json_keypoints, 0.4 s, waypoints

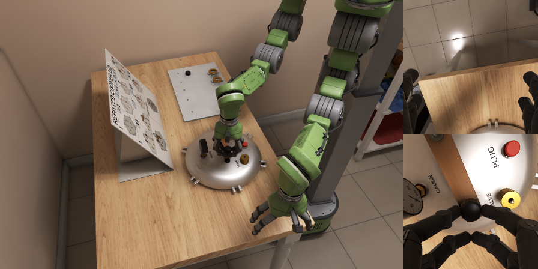R 436 227 889, 0 0 -100, -96 27 0, 22, tips 18 -18 147, 18 20 147, -18 7 142, -18 -7 142. L 356 552 938, 0 -1 -100, 100 -8 0, 126, tips 18 74 147, 18 -74 147, -18 -74 147, -18 74 147. Base. Camera 613 937 1730, -8 -69 -72, -99 15 -3
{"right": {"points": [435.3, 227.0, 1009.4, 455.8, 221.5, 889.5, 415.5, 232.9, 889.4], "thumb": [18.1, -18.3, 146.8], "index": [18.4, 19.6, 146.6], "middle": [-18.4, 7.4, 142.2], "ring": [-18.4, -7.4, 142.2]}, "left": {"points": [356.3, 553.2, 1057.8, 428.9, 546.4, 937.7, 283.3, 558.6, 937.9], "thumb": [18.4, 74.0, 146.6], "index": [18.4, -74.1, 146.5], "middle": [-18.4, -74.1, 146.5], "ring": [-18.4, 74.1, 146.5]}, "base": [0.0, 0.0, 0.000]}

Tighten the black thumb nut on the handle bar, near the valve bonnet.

{"right": {"points": [446.5, 216.5, 1009.4, 451.6, 203.6, 889.4, 441.7, 228.4, 889.3], "thumb": [18.0, -5.2, 141.7], "index": [18.4, 2.4, 140.4], "middle": [-18.4, 4.0, 141.1], "ring": [-18.4, -3.0, 141.1]}, "left": {"points": [356.1, 553.1, 1057.8, 428.7, 546.2, 937.7, 283.1, 558.5, 938.0]}, "base": [-0.1, -0.1, 0.000]}
